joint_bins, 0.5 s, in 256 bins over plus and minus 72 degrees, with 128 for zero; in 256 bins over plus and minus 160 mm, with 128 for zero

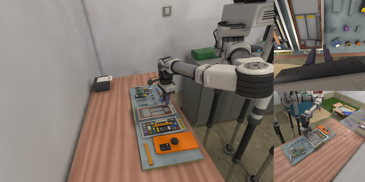R joints -70 92 99 139 96 83 -80, 556 5 52, 0 1 -100, 18 -98 -1, 24. Torso joints 687. Base. Camera 750 642 544, -5 -85 -53, -99 12 -11

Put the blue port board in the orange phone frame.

146 125 128 126 129 130 94 56 128 128 128 128
